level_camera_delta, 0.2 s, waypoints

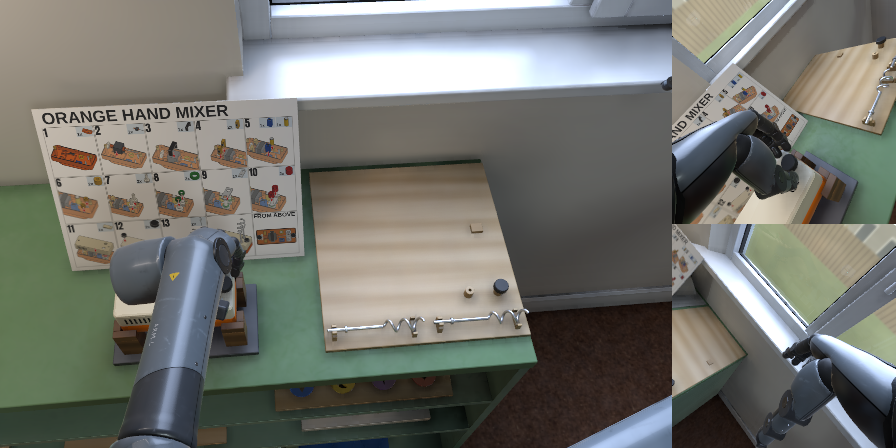R 522 606 579, 0 100 0, -40 0 92, 96, tips 17 -13 122, 29 106 123, 6 107 125, -18 107 121. L -143 849 432, 0 100 -1, -38 -1 -93, 30, tips 17 -23 123, 26 -70 125, 6 -70 125, -13 -40 67. Camera 1011, 3 84 53, 100 -4 0

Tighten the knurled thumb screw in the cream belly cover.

R500500500t500500500i500500500 L502500501501463500500t500500500i500500500m500501500r500500500
